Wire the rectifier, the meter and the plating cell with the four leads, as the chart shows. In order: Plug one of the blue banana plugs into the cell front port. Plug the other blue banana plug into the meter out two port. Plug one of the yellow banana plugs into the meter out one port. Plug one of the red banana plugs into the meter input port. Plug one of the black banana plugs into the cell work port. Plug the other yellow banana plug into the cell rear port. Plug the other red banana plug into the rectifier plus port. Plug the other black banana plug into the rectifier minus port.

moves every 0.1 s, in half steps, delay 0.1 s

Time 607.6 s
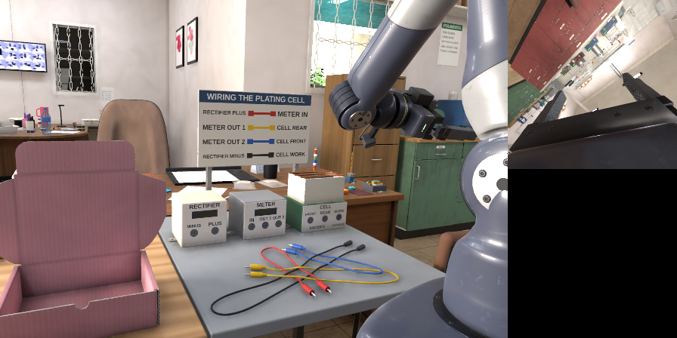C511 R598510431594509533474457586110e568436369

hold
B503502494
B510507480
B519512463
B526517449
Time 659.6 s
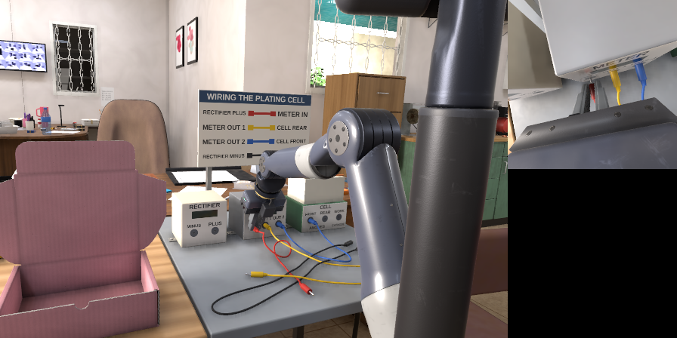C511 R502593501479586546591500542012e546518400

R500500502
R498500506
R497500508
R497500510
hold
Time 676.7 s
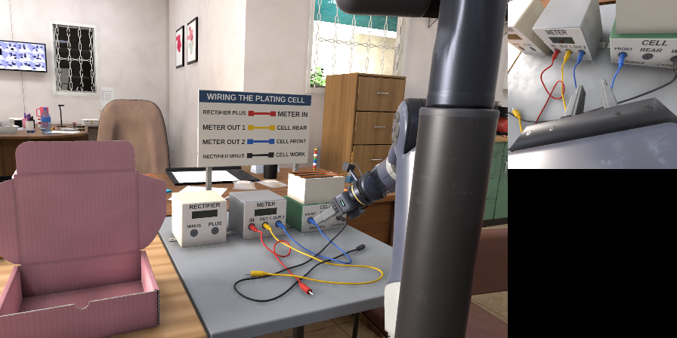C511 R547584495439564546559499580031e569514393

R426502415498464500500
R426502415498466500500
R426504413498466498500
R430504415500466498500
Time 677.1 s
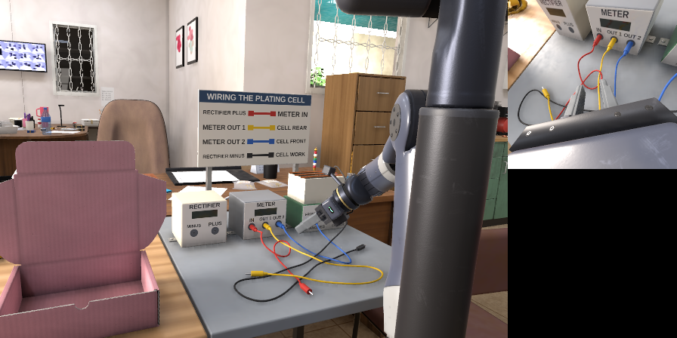C511 R530584476430565529537499593031e565511385

R430506417500464500500
R430508419498466500500
R434512422498466498500
R443514430498468498500
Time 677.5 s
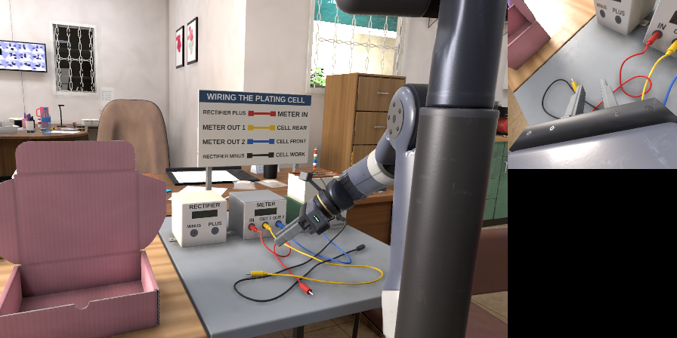C511 R515586458426566510512499599031e562509378

R456514447500474500500
R469512462500480500500
R480506477500486500500
R491502491
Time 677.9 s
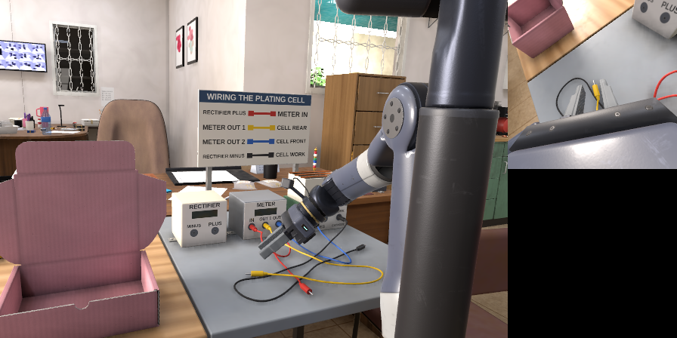C511 R507589448426567497495499600031e560509377

R498500496498498500500
hold
hold
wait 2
R490500501502500500488
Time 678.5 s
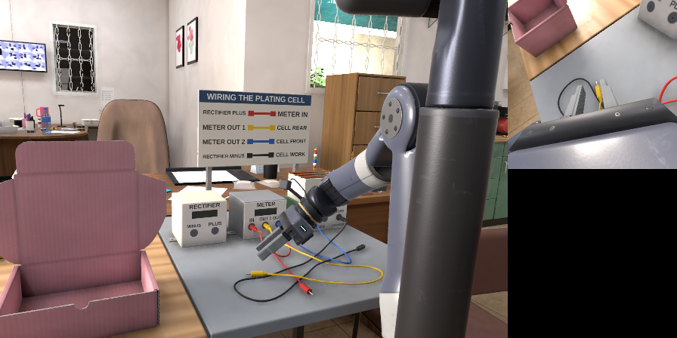C511 R506589447426567494492500600031e560509377

R478504502
R468516500
R466528500
R472538502
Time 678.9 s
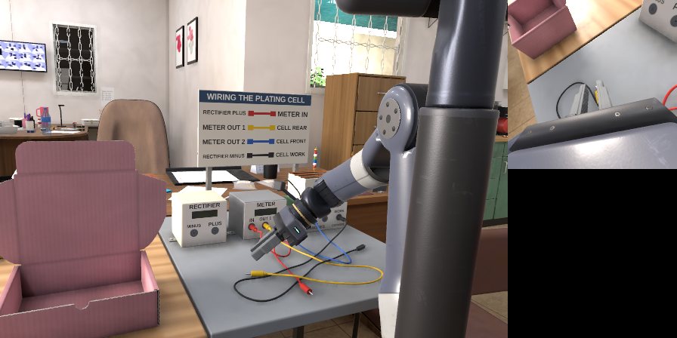C511 R501591447426567495492500600019e559510379

R484542501
R496534500
R500524498
R500514500
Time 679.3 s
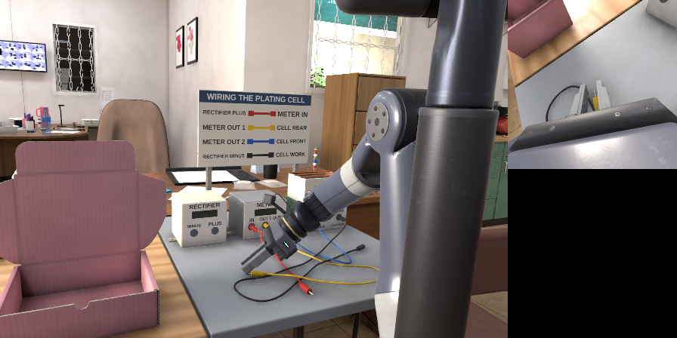C511 R497599447426567495492500600019e557511384

R502508500500500500508
R508502499
R516502499
R520502497
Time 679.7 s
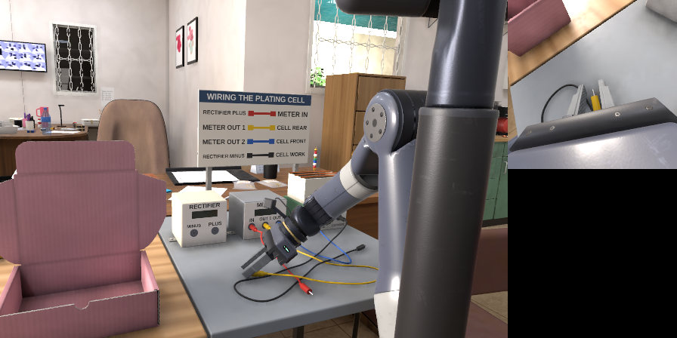C511 R497601447426567495493500600027e557511385

R520502499
R518502499
R520502501
R520502501500498500497
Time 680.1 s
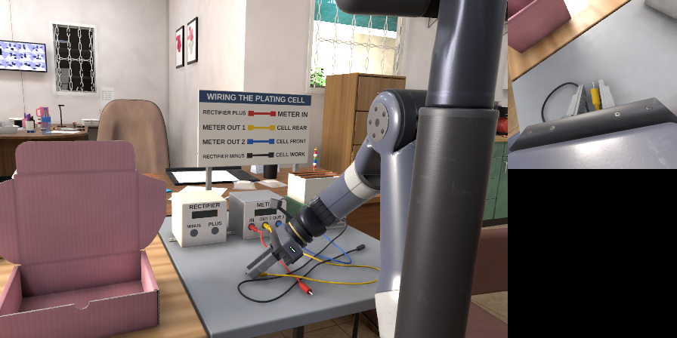C511 R501601447426567495493500600027e558511385

R518502501
R516502501
R516502501
hold
